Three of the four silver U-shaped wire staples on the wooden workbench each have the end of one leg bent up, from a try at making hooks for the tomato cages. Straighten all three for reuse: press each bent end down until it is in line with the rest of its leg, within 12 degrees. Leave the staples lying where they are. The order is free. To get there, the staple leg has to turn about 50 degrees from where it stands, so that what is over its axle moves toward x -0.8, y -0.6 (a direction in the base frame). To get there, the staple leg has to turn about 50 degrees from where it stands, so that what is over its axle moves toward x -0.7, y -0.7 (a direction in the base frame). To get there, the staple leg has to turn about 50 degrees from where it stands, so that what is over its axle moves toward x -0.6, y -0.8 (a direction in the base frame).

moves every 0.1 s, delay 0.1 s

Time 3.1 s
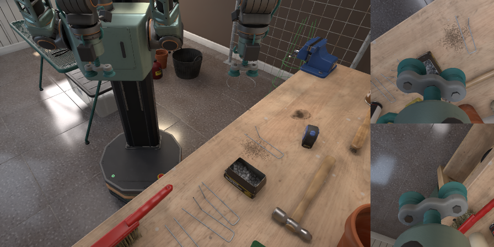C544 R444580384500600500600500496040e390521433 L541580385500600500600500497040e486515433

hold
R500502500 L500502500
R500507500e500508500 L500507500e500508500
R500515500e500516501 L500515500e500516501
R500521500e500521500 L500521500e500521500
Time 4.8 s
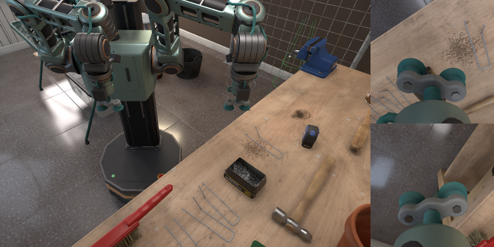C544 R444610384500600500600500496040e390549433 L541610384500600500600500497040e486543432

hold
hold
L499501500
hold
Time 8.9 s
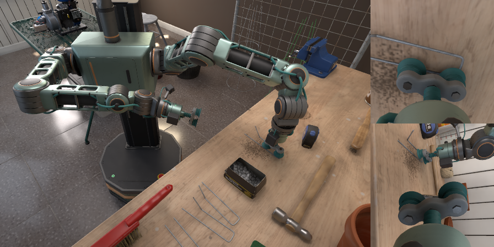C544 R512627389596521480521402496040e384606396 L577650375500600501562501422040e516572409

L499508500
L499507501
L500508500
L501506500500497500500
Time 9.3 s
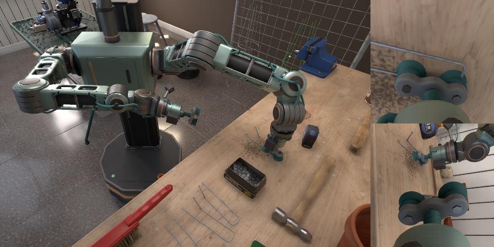C544 R512626390596521480521402496040e384606396 L577654375500600500562500422040e516575408

L501503500500494500500
L500502500500490500500
L500502500500487500500
L500502500500487500500
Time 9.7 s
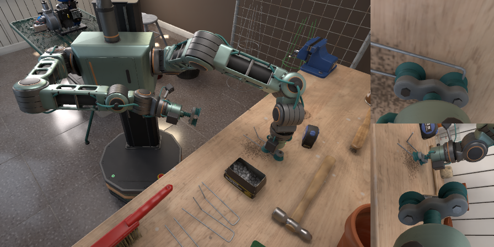C544 R512626390596521480521402496040e384606396 L577655375500600500571500429040e516576408

L500502500500489501500
L500502500500493501500
L500502500500497500500
hold
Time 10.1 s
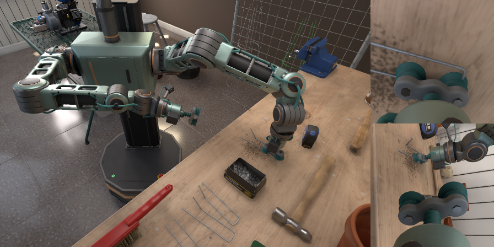C544 R512626390596521480521402496040e384606396 L577655375500600500579500439040e517574409

hold
L498502500500498500500
L497502500499496501500
L493502500498493502500
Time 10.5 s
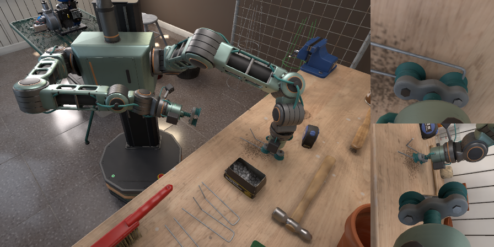C544 R512626390596521480521402496040e384606396 L576655375500600500580500441040e517574409

L490501500498490502500
L487501500497487502500e489495499
L484502499496485502500e487494499
L482502499496484502500
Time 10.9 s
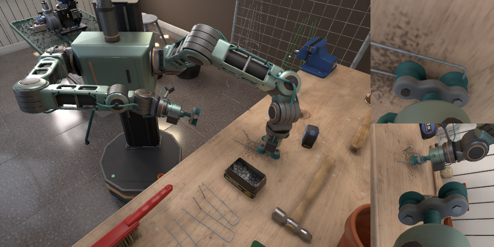C544 R512626390596521480521402496040e384606396 L572655375497600495589500455040e515572409

L480501499496484502500
L479501499496486501500
L478502500496488501500
L477501500496490501500
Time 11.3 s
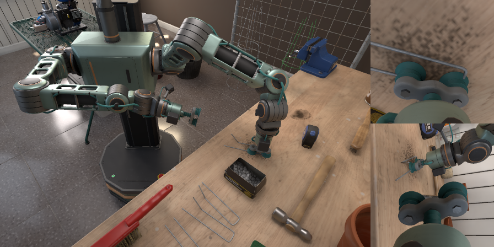C544 R512626390596521480521402496040e384606396 L564655375497599488597500475040e508568410

L477501499497493501500
L478502499498497501500
L480502500498499500500
L482502500
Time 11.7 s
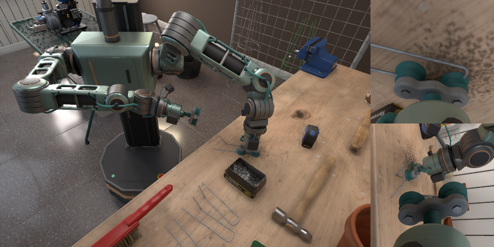C544 R512626390596521480521402496040e384606396 L555655375497599484599500483040e500564411

L483501500
L485501500
R501501499 L488502500
R506504499 L492502500
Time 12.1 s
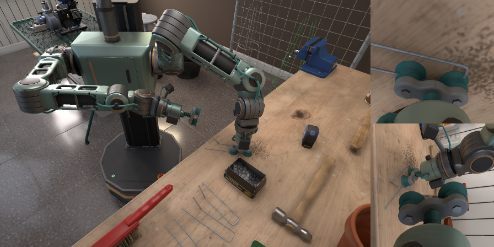C544 R512626390596521480521402496040e384606396 L549655375498598483599500484040e494563411

R512508498 L494503500
R515510498500501500500 L497507500
R515511498 L498511500
R515511497 L499513500501500501500
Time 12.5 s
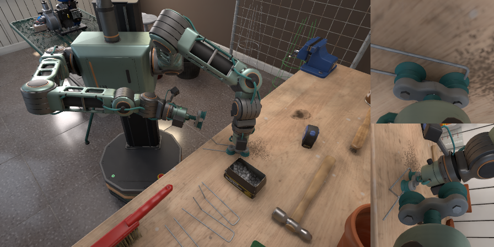C544 R517630389596521480521402496040e388608397 L547655375498598483599499484040e492563411

R514510497500501500500 L499516500
R509507497 L499517500
L499517500501500500500
hold
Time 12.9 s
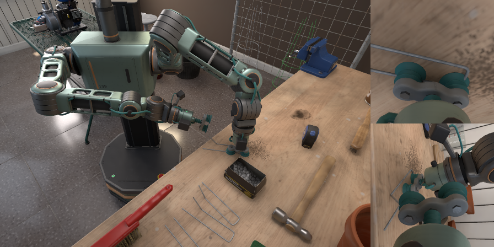C544 R521633388595521479520402496040e394610398 L547655375498599483599500484040e493563411

R502501498
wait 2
R503502497
R504502496
R503502496
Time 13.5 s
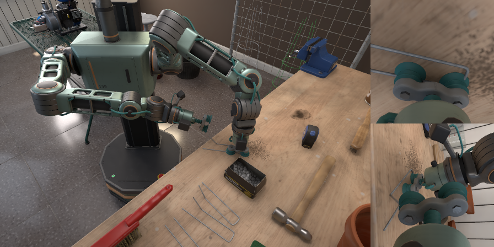C544 R521633388595521479520402496040e394610398 L547655375498599483599499484040e492563411

hold
hold
hold
R519505491500499500500
R534508485500498500500
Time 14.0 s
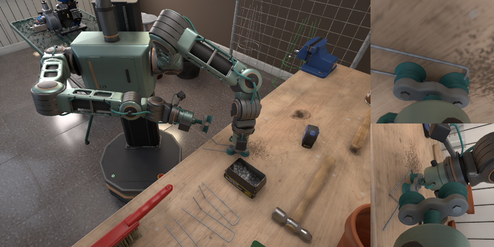C544 R522633387596521479520402496040e394611398 L547655375498599483599499484040e492563411

R525510489
R507510495501499500500
R497508498
R494507499500500501500
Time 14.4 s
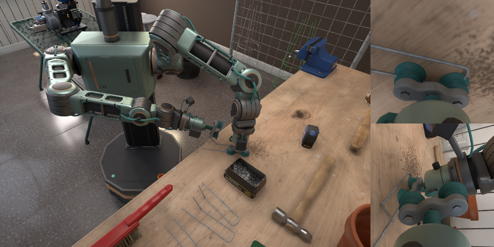C544 R530636384596521481520402496040e403614401 L547655375498599483599499484040e492563411

R496510500500500503500
R497513499501500505500
R497518498502500506500
R497520497501500505500
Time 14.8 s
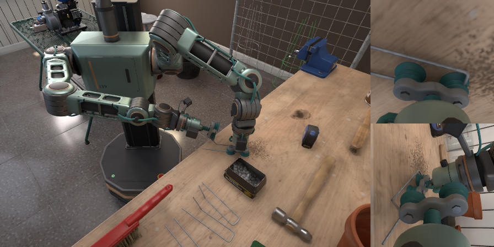C544 R527638385595524481524403496040e401613400 L547655375498599483599499484040e492563411

R497521498501500504500
R497522497
R498522497e495514497
R498522498500500501500e497513497
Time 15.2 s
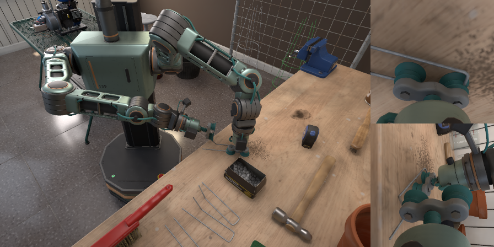C544 R526640385594527481527404495040e400612400 L547655375498599484599499484040e492564411

R497523498e496512497
R497525498500500501500e496513497
R497525498500500500500
R496526498500500499500
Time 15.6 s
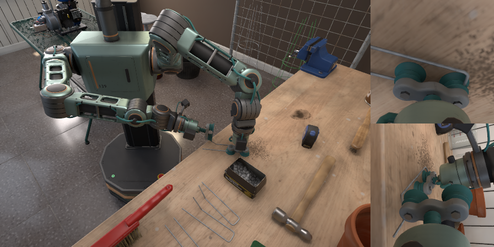C544 R525641385595525481524403496040e399615399 L547655375498599484599499484040e493564410

R496526498500500498500
R496526498500500498500
R497527498500500498500
R497528498500500498500
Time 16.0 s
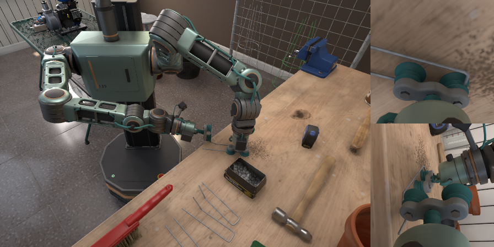C544 R523642385597517480516401497040e396619398 L547655375498599484599499484040e493564410

hold
R500526498
hold
hold
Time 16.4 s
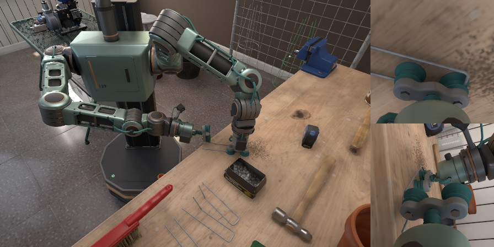C544 R522643386597512480512401498040e395622398 L547655375498599484599499484040e493564410

hold
hold
hold
hold
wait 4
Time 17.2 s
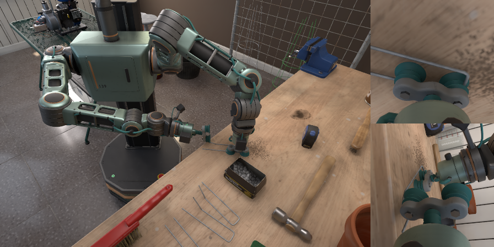C544 R522643385597512480512401498040e395622398 L547655375498599484599499484040e493564410

hold
hold
hold
hold
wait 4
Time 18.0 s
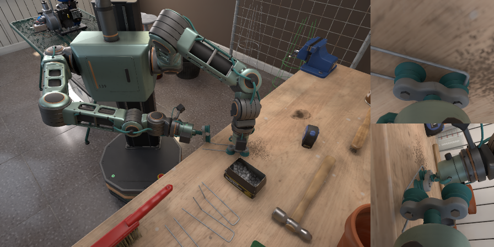C544 R522643385597512480512401498040e395622398 L547655375498599484599499484040e493564410

hold
hold
hold
hold
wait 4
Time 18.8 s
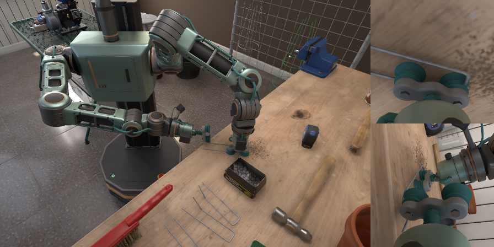C544 R522643385597512480512401498040e395622398 L547655375498599484599499484040e493564410

hold
R502512498
R501500498501499504500
R494493500
R488488500501500502500
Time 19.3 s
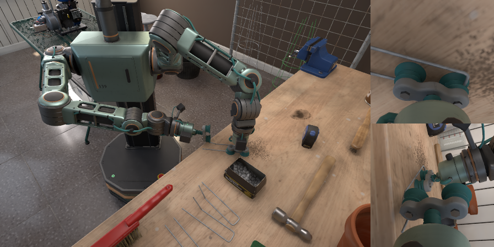C544 R522642386597514481514401498040e395621398 L547655375498599484599499484040e492563411

R494493499501500504500
R503502498501500506500
R505505498
hold
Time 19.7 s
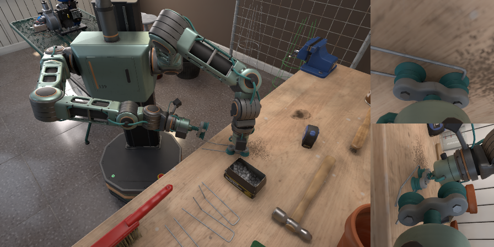C544 R519639386596519481519402497040e392615397 L547655375498599483599499484040e492563411

hold
hold
hold
R502504498
R502505497
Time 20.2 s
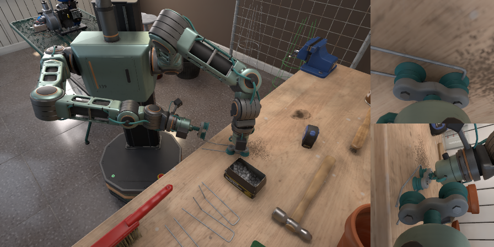C544 R519639386596520481520402496040e392615397 L547655375498599483599499484040e492563411

hold
hold
hold
R515501496
R525501494
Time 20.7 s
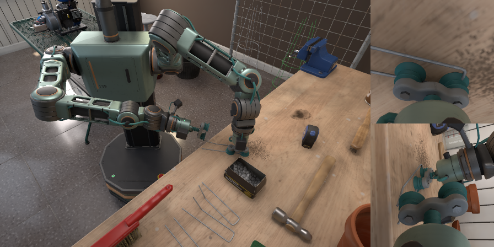C544 R519639386596520481520402496040e392615397 L547655375498599483599499484040e492563411

R519507496501501501500
R505513498
R496511498
R493509498
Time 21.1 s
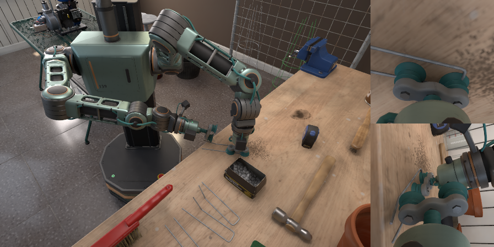C544 R526641385596521480521402496040e398617399 L547655375498599483599499484040e492563411

R496512499500500503500
R499516499
R498521499500500500500
R496525498500500496500
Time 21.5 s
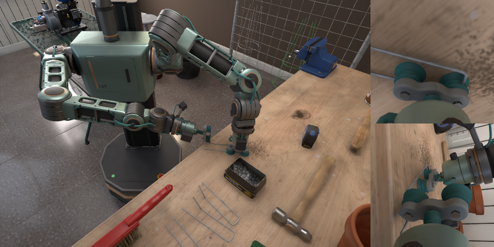C544 R523643385596521480521402496040e397617398 L547655375498599483599499484040e492563411

R496527498500500496500
R504503496501500502500 L503504497
R504504496501500501500
hold
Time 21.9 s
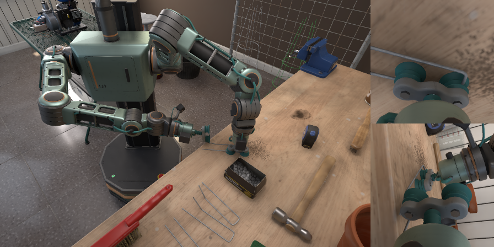C544 R522643385597515480514401497040e395620398 L547655375497599485599500484040e493563411

R498504499
L500504498500500500500
R501504499 L500505499
R503499499499498501500 L499509499
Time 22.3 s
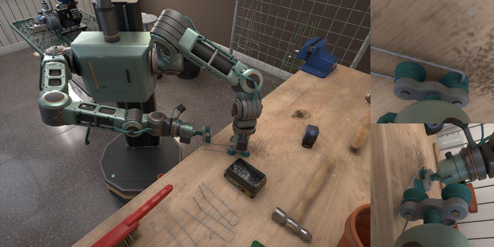C544 R523643385597512479512401497040e395621398 L547655375498599484599500484040e493563411

R505493500499496502500 L498514499
R506494501500492503500 L498517499500500501500
R505500501500487503500 L498520499
R504506501500484503500
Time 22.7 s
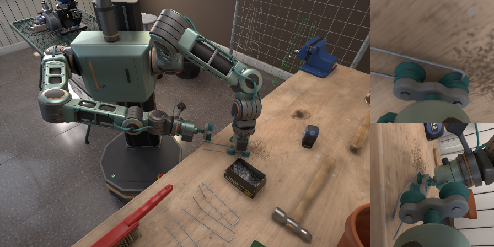C544 R524640386598515486515401498040e396618398 L547655374498599483599499484040e493563411

R502508501500485502500
R498508500500490502500
R494507498
R495510497501499502500
